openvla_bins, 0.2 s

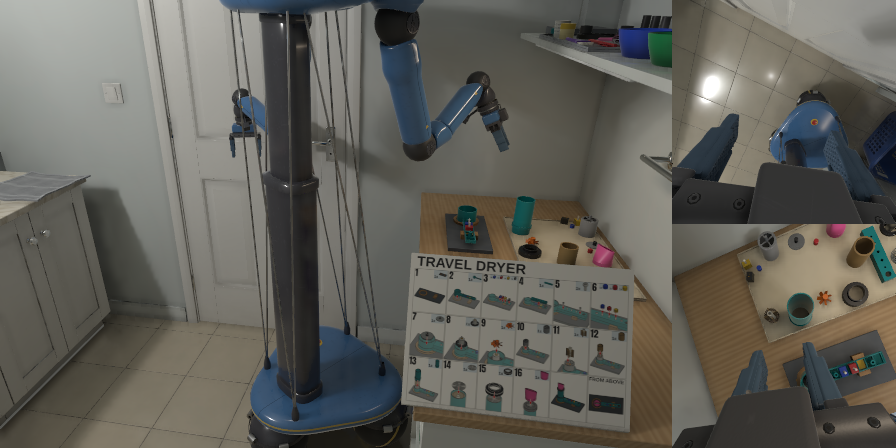R 561 -263 1598, 46 86 24, -35 42 -84, 40. L -366 -288 1960, 0 91 42, 100 -4 8, 94. Base. Camera 1547, 0 -91 -42

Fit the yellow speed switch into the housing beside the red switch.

147 87 133 128 76 104 110 128 128 128 128 128 128 255 128 128 128
